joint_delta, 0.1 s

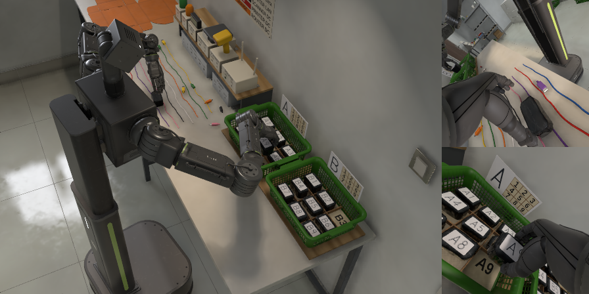R joints 63 52 -77 109 37 -73 71, 549 -215 955, 0 0 -100, 99 -17 0, 41, tips 13 11 105, 17 65 105, 3 65 106, -10 65 102, -23 62 92. L joints 74 74 -101 80 -52 76 64, 400 410 898, 0 -1 -100, 31 95 -1, 81, tips 13 14 101, 17 -93 102, 3 -93 103, -11 -93 100, -24 -92 83. Torso joints 782. Base. Camera -399 -1187 2370, 41 55 -73, 81 -59 1

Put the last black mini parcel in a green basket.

R500500500500499500501486t498519496i500490499m501493498r499498499l501499500 L500499500500500500501500t500501500i500499500m500500500l500500500 B500500500
